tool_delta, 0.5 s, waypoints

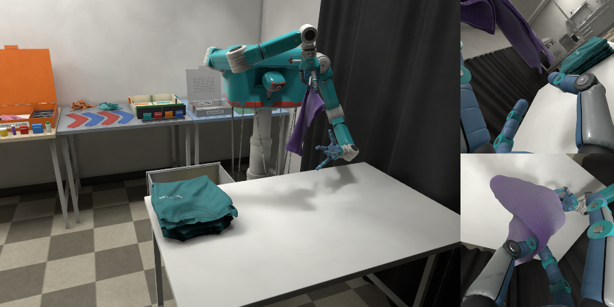R 348 282 1431, 18 98 8, 98 -19 7, 1, tips 0 -6 125, 76 0 122, 0 8 126, -76 0 122. L 457 600 1504, -83 -24 -50, -52 -1 86, 40, tips 0 27 123, 96 0 108, 0 -26 123, -96 0 108. Base. Camera 1615, 1 39 92, 100 -3 0

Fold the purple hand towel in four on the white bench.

R499502500501501490499t500528479i501500499m500461465r499500500 L500501504500501501501t500500500i501500500m500499500r500500501 B500500500
